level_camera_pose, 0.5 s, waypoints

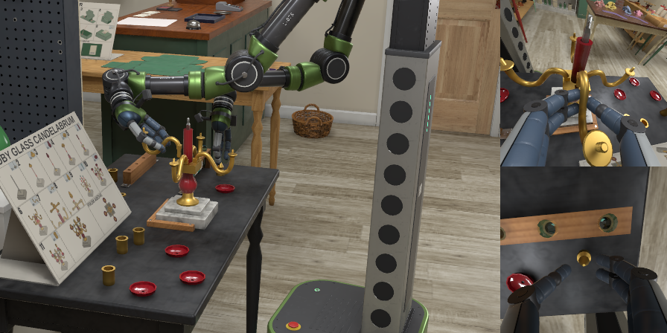R -66 692 2153, 0 100 0, 21 0 98, 34, tips 0 -26 146, 12 25 147, -12 25 147. L -208 559 1816, 73 56 -40, -39 -13 -91, 5, tips 0 11 145, 12 -11 146, -12 -11 146. Base. Camera 1491, 1 32 95, 100 -3 0
R483673788500600500521500598034t500500500i500500500m500500500 L448640704573556460461487409005t500500500i500500500m500500500 B500500500

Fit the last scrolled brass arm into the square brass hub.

R484673788500600500521500598034 L449641704573557463462489408000t500485493i500512494m500515493
